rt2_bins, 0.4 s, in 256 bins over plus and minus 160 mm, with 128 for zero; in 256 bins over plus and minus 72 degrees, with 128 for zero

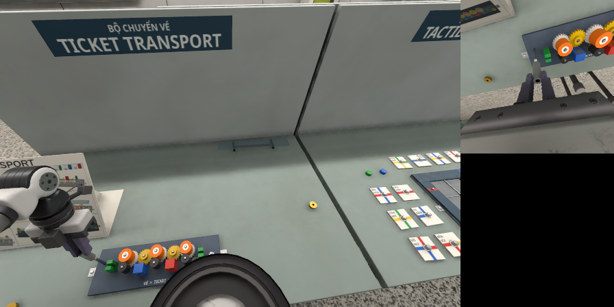R 440 356 959, -28 0 -96, 0 -100 0, 16. Base. Camera 250 -10 1472, 69 -9 -72, -12 -99 0

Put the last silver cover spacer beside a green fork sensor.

0 128 129 122 128 128 128 255 128 128 128
